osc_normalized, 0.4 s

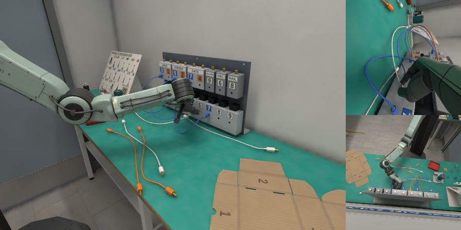R 821 130 820, 70 30 -65, -39 92 0, 1, tips 18 42 148, 21 70 150, 8 54 76, -13 51 67. Base. Camera 547 -690 1194, 19 89 -41, 97 -23 -5

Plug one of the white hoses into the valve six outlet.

[0.031, 0.014, -0.001, 0.000, 0.000, 0.000, 1.00, 0.010, 0.054, -0.019, 0.011, -0.051, -0.024, 0.000, 0.000, 0.007, 0.000, 0.000, 0.000, 0.000, 0.000, 0.000]
